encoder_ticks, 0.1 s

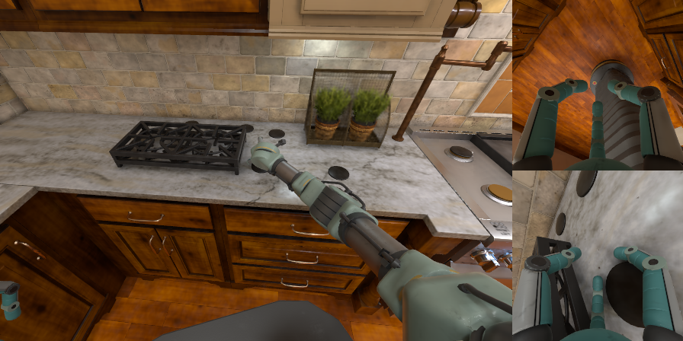R joints 58 13 -50 47 22 -54 -116, 816 -218 29, 80 -15 -58, -57 10 -82, 56, tips 0 -36 147, 31 18 147, -31 18 147. L joints 120 85 -117 137 -122 109 -14, 300 382 148, 1 0 -100, 87 -50 1, 35, tips 0 26 147, 22 -13 146, -22 -13 146. Torso joints 456. Base. Head -14 41. Camera 108 -18 585, 72 -19 -66, -25 -97 0
2710,2191,1483,2580,2293,1436,730,56,0,-36,147,31,18,147,-31,18,147,3417,3020,714,3608,661,3292,1888,35,0,26,147,22,-13,146,-22,-13,146,456,0,0,2048,1885,2518

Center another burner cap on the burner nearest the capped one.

2648,2227,1500,2727,2287,1342,785,56,0,-36,147,31,18,147,-31,18,147,3417,3019,715,3609,662,3292,1889,35,0,27,146,23,-13,146,-22,-13,146,456,0,0,2048,1885,2518
